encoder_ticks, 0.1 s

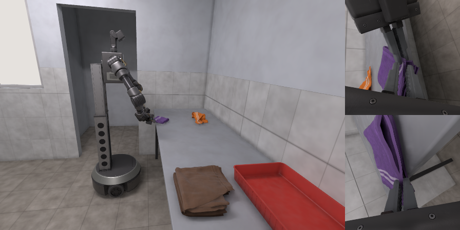R joints 34 32 -112 81 35 -8 -38, 434 -96 20, 59 66 -47, -31 -35 -88, 5. L joints 37 15 -119 80 37 -24 -38, 408 -56 39, 57 -68 -47, -30 36 -88, 14. Torso joints 934. Base. Camera 186 -1798 638, 25 92 -30, 97 -24 4
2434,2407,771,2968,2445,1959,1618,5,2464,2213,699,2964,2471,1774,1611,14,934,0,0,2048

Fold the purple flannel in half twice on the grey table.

2437,2410,771,2977,2443,1953,1616,0,2456,2230,692,2984,2490,1775,1593,14,934,0,0,2048
